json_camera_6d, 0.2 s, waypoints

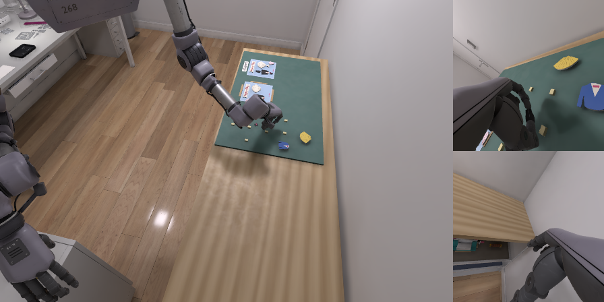R -378 258 563, -3 61 79, 65 61 -45, 96, tips 15 -12 123, 26 105 124, 5 106 125, -16 106 122, -40 102 103. L 194 -116 1102, -1 49 87, -75 57 -33, 12, tips 16 -26 109, 22 -63 110, 5 -43 68, -12 -41 60, -27 -39 55. Base. Camera 1654, 3 -61 -79
{"right": {"position": [-0.378, 0.258, 0.563], "rotation": [0.759, -0.502, 0.416, 0.651, 0.612, -0.449], "gripper": 0.096, "thumb": [0.015, -0.012, 0.123], "index": [0.026, 0.105, 0.124], "middle": [0.005, 0.106, 0.125], "ring": [-0.016, 0.106, 0.122], "little": [-0.040, 0.102, 0.103]}, "left": {"position": [0.194, -0.116, 1.102], "rotation": [0.660, 0.657, -0.363, -0.751, 0.573, -0.328], "gripper": 0.012, "thumb": [0.016, -0.026, 0.109], "index": [0.022, -0.063, 0.110], "middle": [0.005, -0.043, 0.068], "ring": [-0.012, -0.041, 0.060], "little": [-0.027, -0.039, 0.055]}, "base": [0.000, 0.000, 0.000]}

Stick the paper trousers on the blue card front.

{"right": {"position": [-0.378, 0.258, 0.563], "rotation": [0.759, -0.501, 0.417, 0.651, 0.612, -0.449], "gripper": 0.096, "thumb": [0.015, -0.012, 0.123], "index": [0.026, 0.105, 0.124], "middle": [0.005, 0.106, 0.125], "ring": [-0.016, 0.106, 0.122], "little": [-0.040, 0.102, 0.103]}, "left": {"position": [0.200, -0.151, 1.141], "rotation": [0.865, 0.423, -0.268, -0.500, 0.703, -0.506], "gripper": 0.000, "thumb": [0.016, -0.031, 0.107], "index": [0.021, -0.058, 0.108], "middle": [0.005, -0.044, 0.066], "ring": [-0.012, -0.042, 0.058], "little": [-0.027, -0.039, 0.054]}, "base": [0.000, 0.000, 0.000]}
